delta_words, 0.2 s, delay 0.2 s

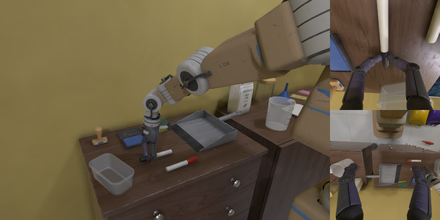R 361 160 678, 0 100 0, -88 0 -47, 126, tips 0 -74 146, 0 74 147. L -62 515 689, -12 99 2, 45 7 -89, 10, tips 0 13 146, 0 -14 146. Camera 1333, 0 42 91, 100 -1 0

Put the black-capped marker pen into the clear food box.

R right 0 tipaway 0 L left 5 up 11 near 2 cw 1 tipleft 1 close 10t500484493i500522490
